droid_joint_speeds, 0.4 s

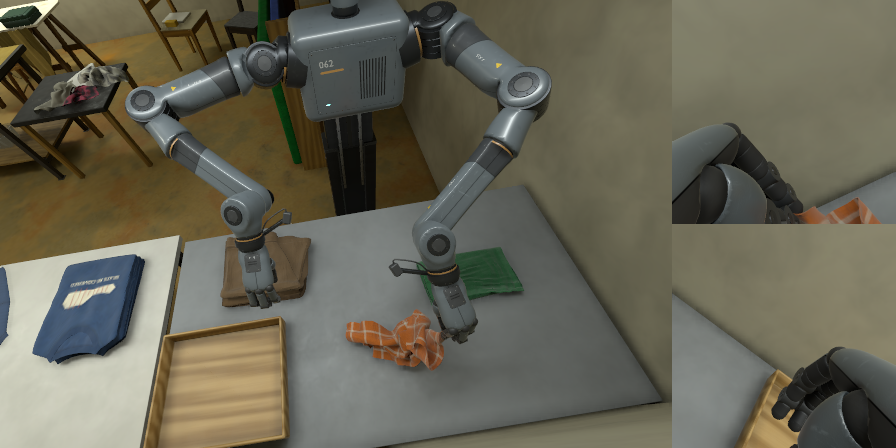R joints 36 87 -59 123 40 -52 70, 548 -299 299, -2 0 -100, 100 -7 -2, 34, tips 17 21 124, 26 72 125, 6 72 124, -15 72 121. L joints 80 39 -102 83 35 -56 102, 720 80 280, 17 3 -99, -97 -19 -17, 0, tips 15 -42 124, 24 -51 125, 6 -52 125, -13 -48 121. Torso joints 853. Base. Camera 873 -119 999, -57 0 -82, 16 98 -10

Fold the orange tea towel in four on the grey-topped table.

[0.00, 0.02, 0.01, 0.02, 0.02, 0.00, 0.00, 0.65, 0.000, 0.000, 0.000, 0.000, 0.000, 0.000, 0.000, 0.000, 0.000, 0.000, 0.000, 0.000, 0.01, 0.02, 0.01, 0.03, 0.00, -0.01, 0.00, 1.00, 0.000, 0.000, 0.000, 0.000, 0.000, 0.000, 0.000, 0.000, 0.000, 0.000, 0.000, 0.000, -0.005, 0.000, 0.000, 0.000]
